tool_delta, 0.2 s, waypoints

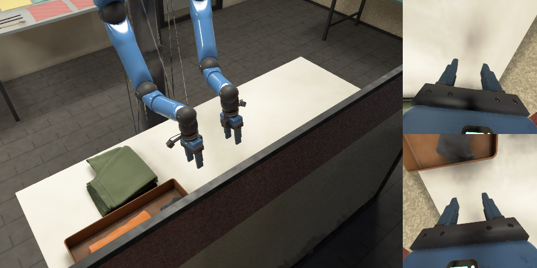R -29 1064 947, 13 98 -16, -62 20 76, 55. L 137 1063 1083, 13 98 -16, 61 -21 -76, 54. Base. Camera 1246, 0 69 72, 100 0 0

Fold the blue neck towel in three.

R500500500 L500500500 B493559500
